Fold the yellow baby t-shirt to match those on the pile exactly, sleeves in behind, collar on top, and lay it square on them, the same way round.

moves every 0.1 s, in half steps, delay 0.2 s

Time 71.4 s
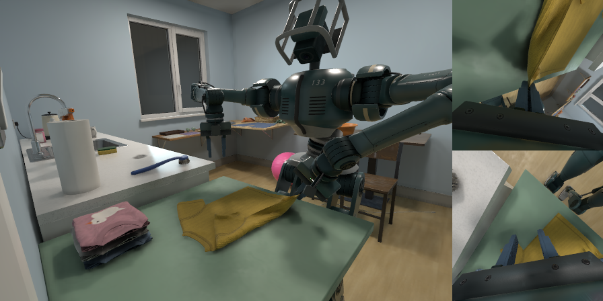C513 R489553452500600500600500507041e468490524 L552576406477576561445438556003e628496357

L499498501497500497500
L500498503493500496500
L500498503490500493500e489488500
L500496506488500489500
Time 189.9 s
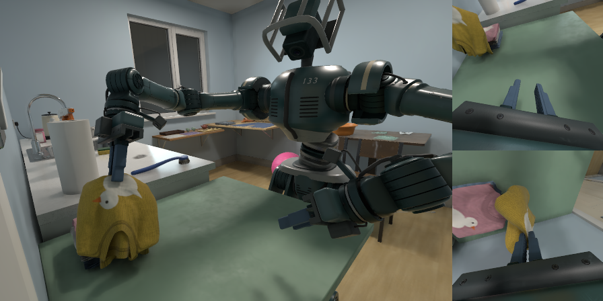C513 R443538354496590456578475443006e466501450 L529564350438558553578540547030e633517340

R544498489501474501500 L537506522479526516500
R539498493501476501500 L536506523479526516500
R540498496500476503500 L533506523478526515500
R535498498500476503500 L527506523481522515500
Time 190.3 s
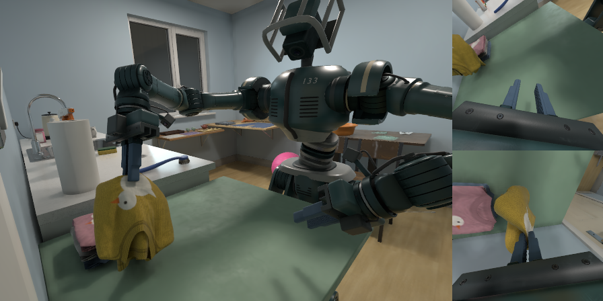C513 R452538351502590457587477456006e468501447 L538565354441559555579555525030e640515343

R533500501501474501500 L520504522482520513500
R530500504500474500500 L515504519486516512500
R528500505500476500500 L510504515490512507500
R524500509500476503500 L506502511493508504500
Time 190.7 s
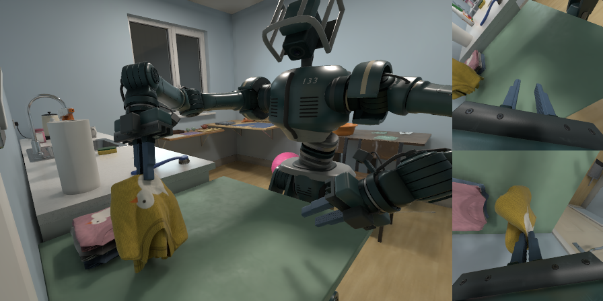C513 R460537351509591459594479473006e468501446 L543566359444561556576565504030e645514345

R527498512500476503500e493500510 L504502507494506503500
R526498516499476501500e489500512
R523498519500476500500e490500513
R523500522500476500500
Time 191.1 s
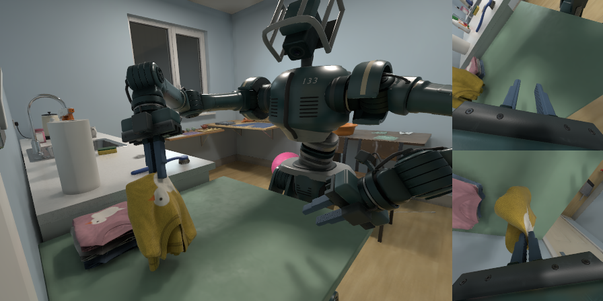C513 R465537353514591460597480489006e468502447 L544566361445562556573568496030e646513345

R526500525501476501500
R527502526500476503500
R527500526499474501500
R526500528500474500500
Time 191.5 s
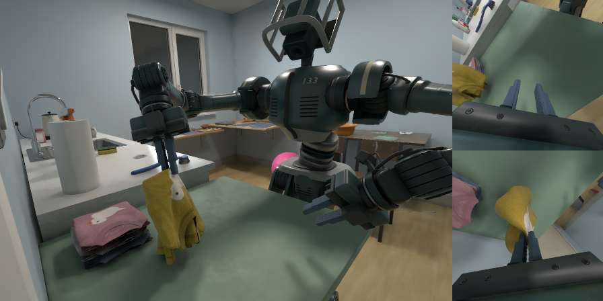C513 R470537357520591464598481506006e465503450 L544566361445562556573568496030e646513345

R528500529500476500500
R530500529501476501500
R532500530500476503500
R532500530499476501500
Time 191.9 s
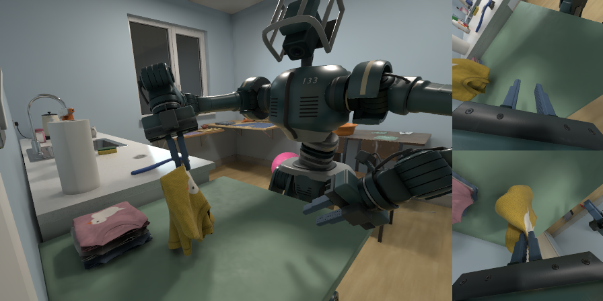C513 R476537363526591467595481524006e463505454 L544566361445562556573568496030e646513345

R535500533499476501500
R536500535499476501500e489502520
R539500534499476501500
R538500536501476501500
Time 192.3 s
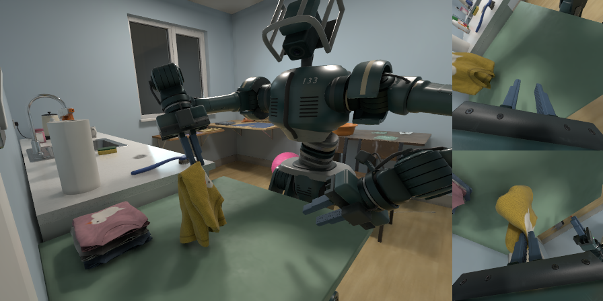C513 R483537370530591471590483540006e461506458 L544566361445562556573568496030e646513345

R538500536501478501500
R535500536499480501500
R533500535499480501500
R530500532500482500500
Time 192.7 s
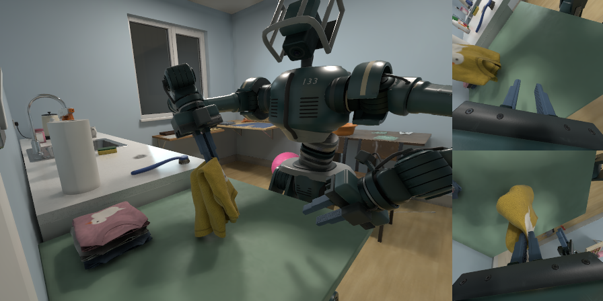C513 R491537377533591476582484554006e459507461 L544566361445562556573568496030e646513345

R527500526500486500500
R523500522500488500500
R520500519500490500500
R515500517500492500500
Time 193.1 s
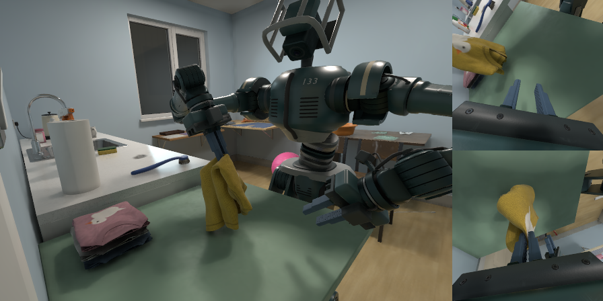C513 R498537383535591480576485564006e458509464 L544566361445562556573568496030e646513345

R512500514500492500500
R509500508
R506500506
hold
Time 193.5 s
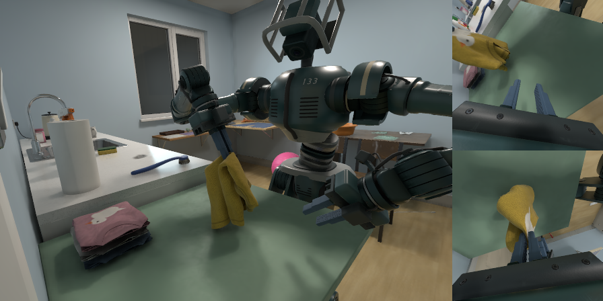C513 R501537387536591482572486568006e458509465 L544566361445562556573568496030e646513345

hold
hold
hold
hold
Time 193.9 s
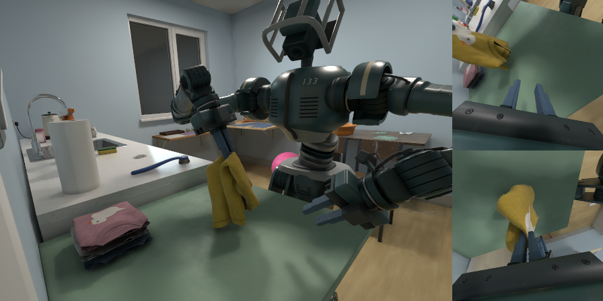C513 R501537387536591482571485568006e458509465 L544566361445562556573568496030e646513345

hold
B494502500
B481506500
B465512500
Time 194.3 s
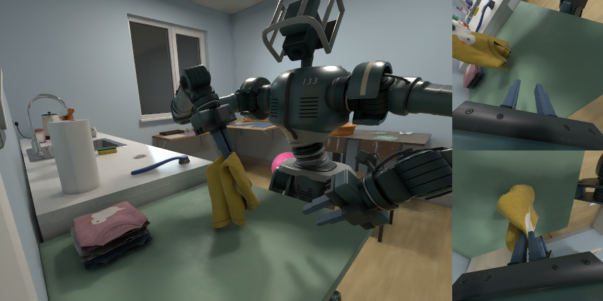C513 R501537387536591482571485568006e458509465 L544566361445562556573568496030e646513345

B456515499
B455516499
B463513499
B478507500
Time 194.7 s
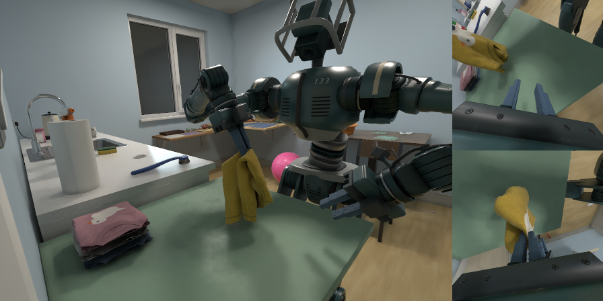C513 R515537394536591482571485568006e469509470 L558566368445562556573568496030e657513350

hold
R494502497500500500500
hold
hold
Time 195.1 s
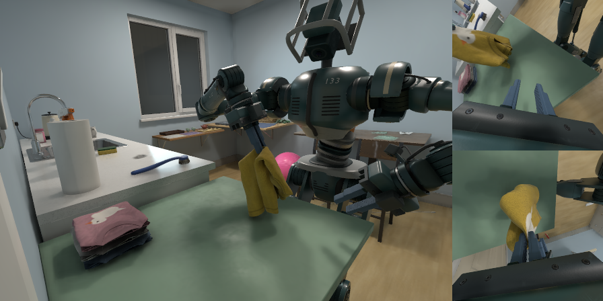C513 R523537397536591482572486568006e480509475 L566566371445562556573568496030e668513355

hold
hold
hold
hold
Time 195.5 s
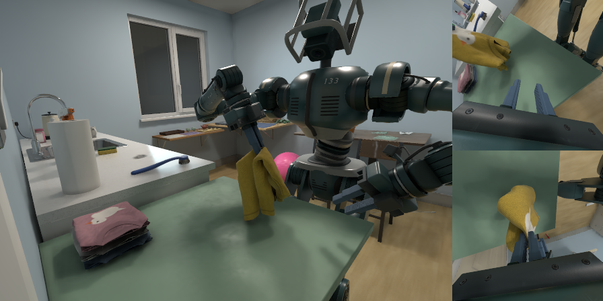C513 R522537397536592482572486568006e479509475 L565566371445562556573568496030e667513355

hold
hold
hold
hold
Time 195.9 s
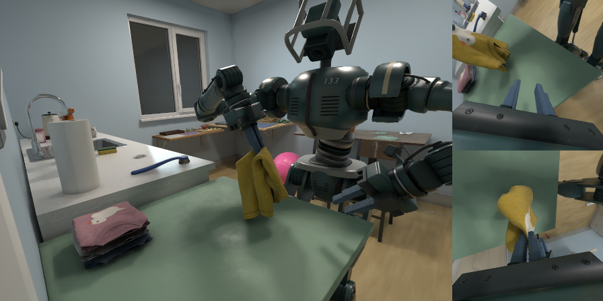C513 R522537397536592482572486568006e479509475 L565566371445562556573568496030e667513355

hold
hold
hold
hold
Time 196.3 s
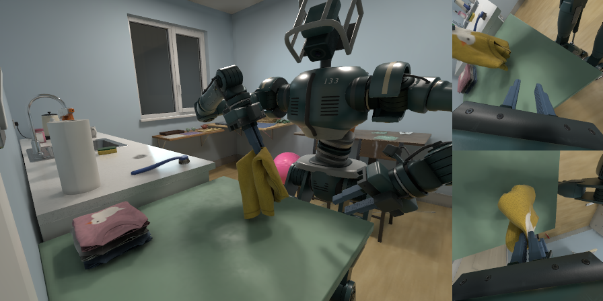C513 R522537397536592482572486568006e479509475 L565566371445562556573568496030e667513355

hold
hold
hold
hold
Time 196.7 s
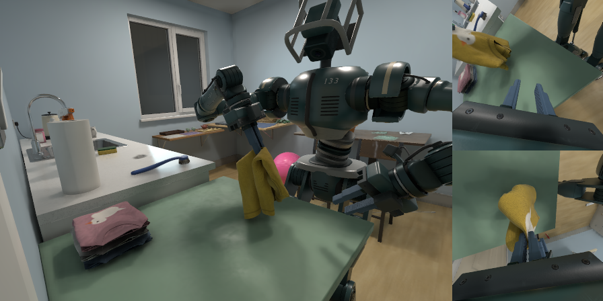C513 R522537397536592482572486568006e479509475 L565566371445562556573568496030e667513355

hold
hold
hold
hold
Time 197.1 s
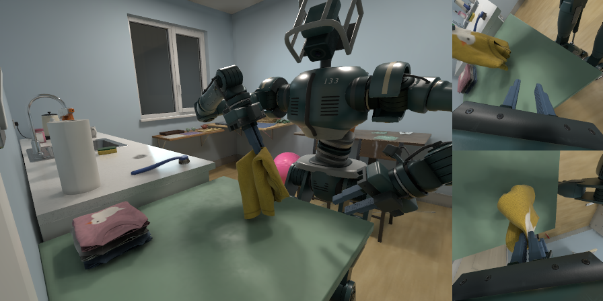C513 R522537397536592482572486568006e479509475 L565566371445562556573568496030e667513355

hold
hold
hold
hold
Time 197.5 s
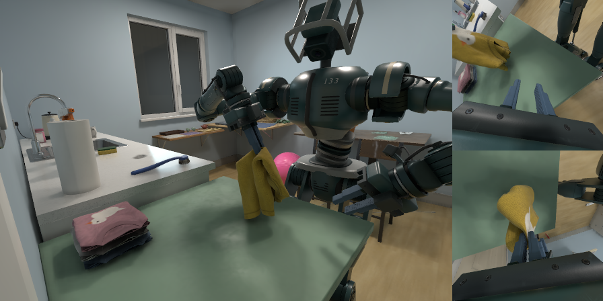C513 R522537397536592482572486568006e479509475 L565566371445562556573568496030e667513355

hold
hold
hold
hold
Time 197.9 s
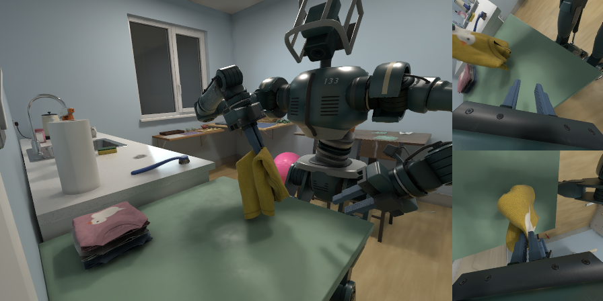C513 R522537397536592482572486568006e479509475 L565566371445562556573568496030e667513355

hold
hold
R506500506501500501500
R513502512502500504500
R523504522503498508500
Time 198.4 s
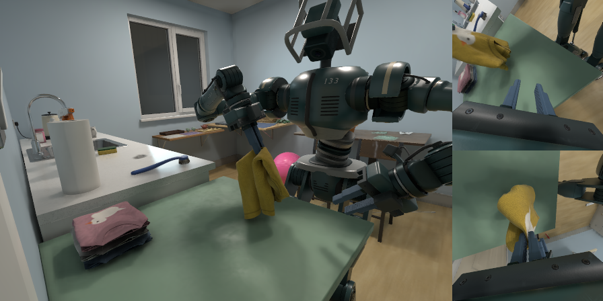C513 R522537397536592482572486568006e479509475 L565566371445562556573568496030e667513355

R530504532504498510500
R538504536506498511500
R538506536506498511500
R538506536507498513500
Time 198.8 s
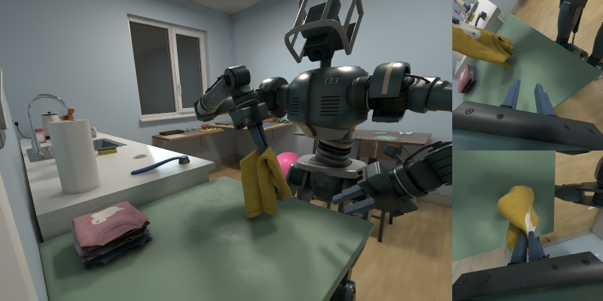C513 R527538401531594484572488569006e479508475 L565566371445562556573568496030e667513355

R536506537507498513500
R536504537506498511500
R536504534506498511500
R529504528506500508500
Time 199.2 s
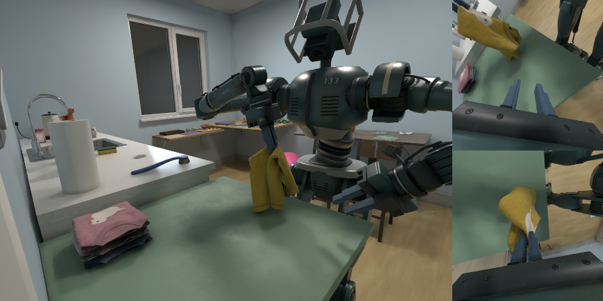C513 R535539409523597489572491569006e479507474 L565566371445562556573568496030e667513355

R519502518503500506500
R507502507
R501502501501498499500
R499506499
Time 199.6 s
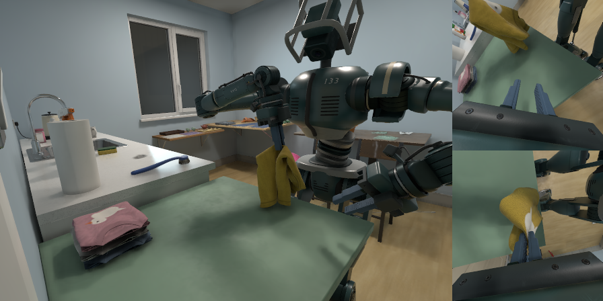C513 R541540415517598492572493569006e480505471 L565566371445562556573568496030e667513355

R497508497503500497500
R496510496
R494512494503500497500
R493516493504500496500
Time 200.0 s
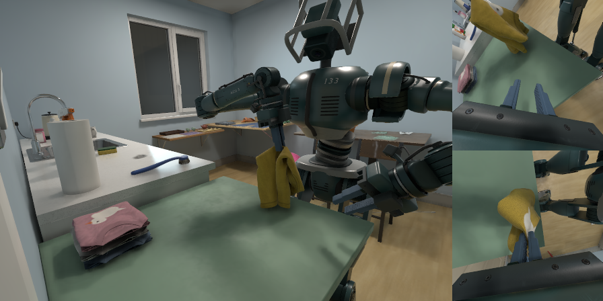C513 R540541415518598493572492569006e480506471 L565566371445562556573568496030e667513355

R491520492506500494500
R490522490506500494500
R488522489506500494500
R488522486507500493500
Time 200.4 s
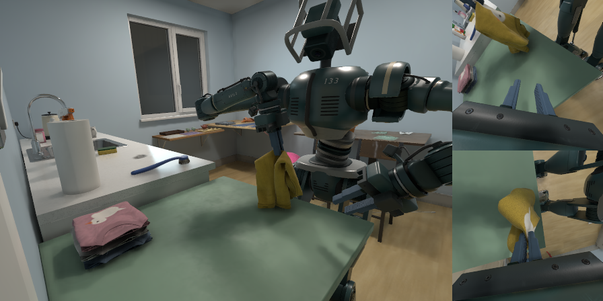C513 R539544413521598496571488569006e480508472 L565566371445562556573568496030e667513355

R488522486507500493500
R486522486507500493500
R484520485507500493500
R484520485507500493500
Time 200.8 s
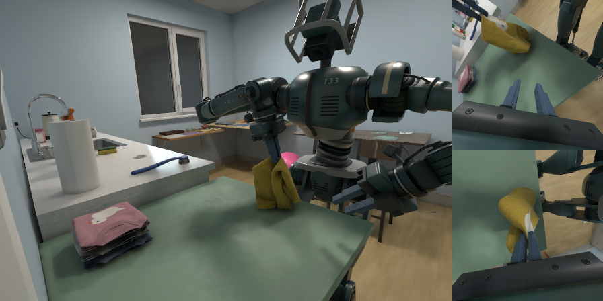C513 R537549411526597500571481568006e481512471 L565566371445562556573568496030e667513355

R484520485507500493500
R483520483507500493500
R483518483507500493500
R484518482507500493500e505504491
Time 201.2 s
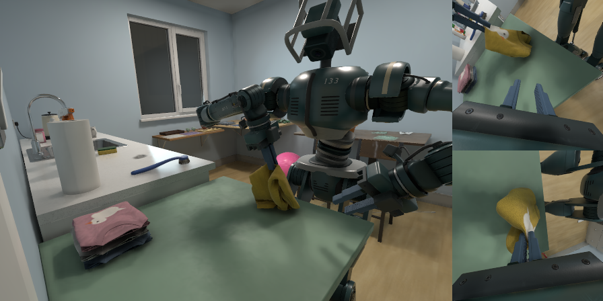C513 R533553408531595505569474567006e482514470 L565566371445562556573568496030e667513355

R484518482507500493500e505502491
R483518483507500493500
R484520485507500493500
R484520485507500493500
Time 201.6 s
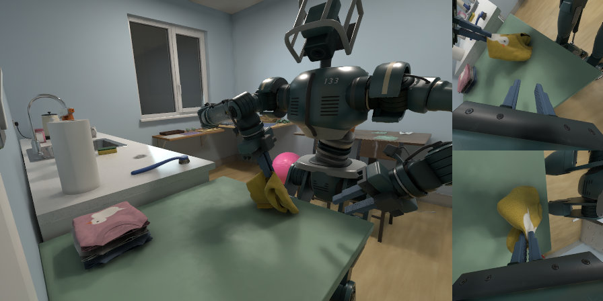C513 R530557404536593510568466565006e483516468 L565566371445562556573568496030e667513355

R483520483507500493500
R483520483507500493500
R484520482507500493500
R485520483506500494500
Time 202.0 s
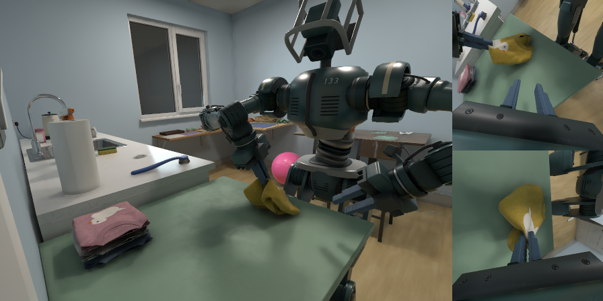C513 R526561401541590515566459563006e486518465 L565566371445562556573568496030e667513355

R485520483506500494500
R484520485507500493500
R484520485507500493500
R484522485506500494500
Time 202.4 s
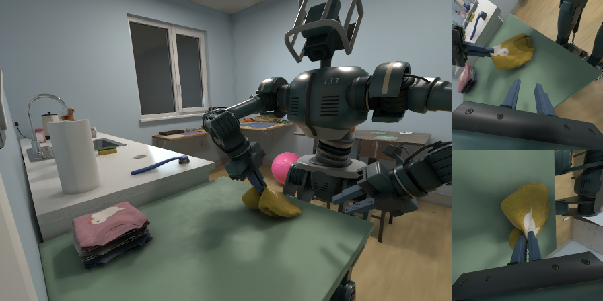C513 R523566397545587519564453561006e489519461 L565566371445562556573568496030e667513355

R483522483506500494500
R484522482506500494500
R485522483506500494500
R486522486506500494500
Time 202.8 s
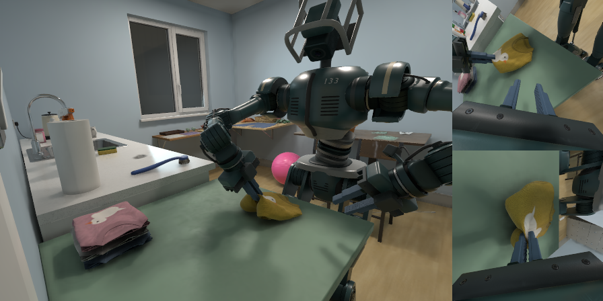C513 R519570394550584524561447559006e493521456 L565566371445562556573568496030e667513355

R487522488506500494500
R490520490506500494500
R494520492506500494500
R496518496506500494500
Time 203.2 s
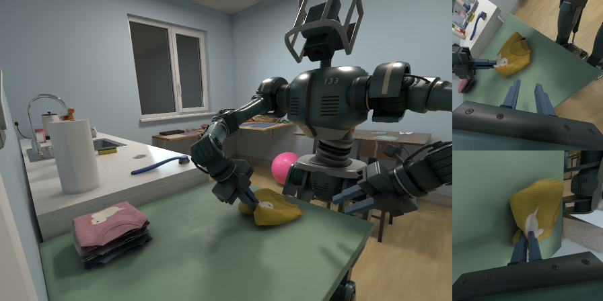C513 R516575391553580527558442557006e499521450 L565566371445562556573568496030e667513355

R496514496504500496500
R497512497503500497500
R500508497503500497500
R500506497
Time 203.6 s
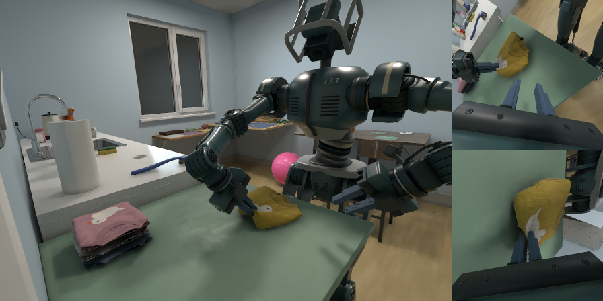C513 R515578390557577530556437554006e507521444 L565566371445562556573568496030e667513355

hold
R499502501
hold
hold
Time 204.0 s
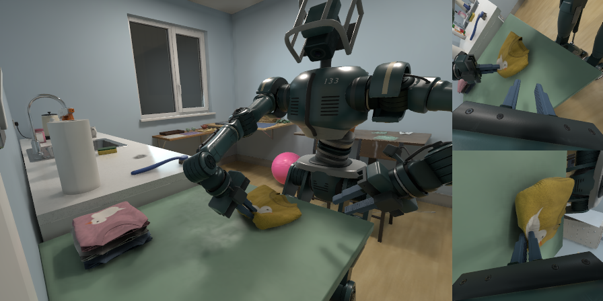C513 R515580390558575531555436554006e514520439 L565566371445562556573568496030e667513355

hold
hold
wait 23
R500496497499500504500
R499490499496500507500
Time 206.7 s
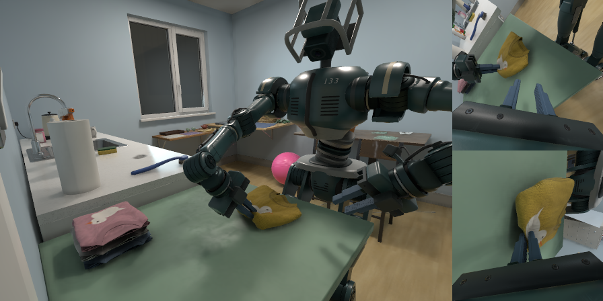C513 R515580390558576531555436554006e512521440 L565566371445562556573568496030e667513355

R500480503488500513500
R503472506483500517500
R503468506481500520500
R504472504479500522500e446482551
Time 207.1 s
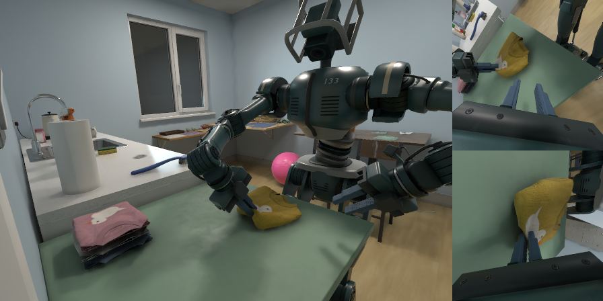C513 R515577390552581527559443557006e504521446 L565566371445562556573568496030e667513355

R504478504478500523500
R506482506478500523500
R506486506478500523500
R504490504478500523500
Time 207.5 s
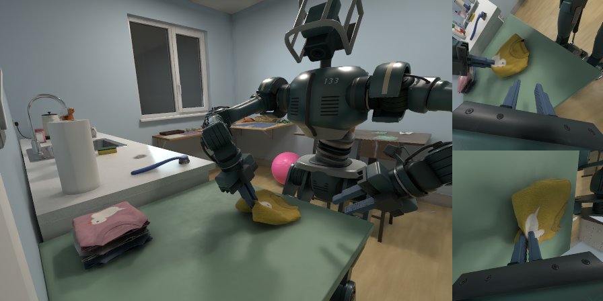C513 R516572391538592513567463564006e491519457 L565566371445562556573568496030e667513355

R504492504478500523500
R504492504478500520500
R504494504482500516500
R503498503489500512500
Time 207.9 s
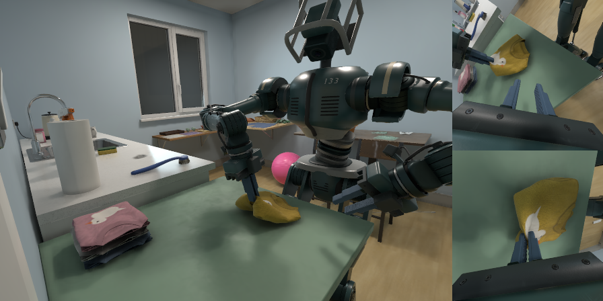C513 R517569392522598498571485568006e486517465 L565566371445562556573568496030e667513355

R501504501494500506500
R500508500
R500514500
R500520500
